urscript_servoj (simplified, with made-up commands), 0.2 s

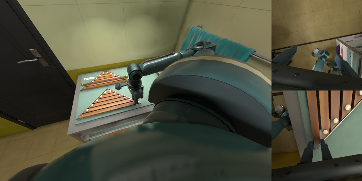R joints 38 83 -58 135 72 -80 169, 287 -312 49, 0 0 -100, 89 -45 0, 22. L joints 98 97 -78 121 -81 107 -123, 302 435 237, 1 0 -100, 52 -85 0, 110. Torso joints 265. Base. Head -51 48. Camera 79 -61 502, 42 -52 -75, -78 -63 0
right: servoj([0.6664, 1.4439, -1.0199, 2.3626, 1.2503, -1.3996, 2.9566])
right: rq_move(205)
left: servoj([1.7070, 1.6859, -1.3650, 2.1050, -1.4127, 1.8634, -2.1542])
left: rq_move(0)
set_torso([0.265])
set_base([0.000, 0.000, 0.0000])
set_head([-0.8910, 0.8423])

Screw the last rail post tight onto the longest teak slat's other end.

right: servoj([0.6665, 1.4435, -1.0201, 2.3620, 1.2504, -1.3997, 2.8516])
right: rq_move(189)
set_base([0.000, 0.000, 0.0003])
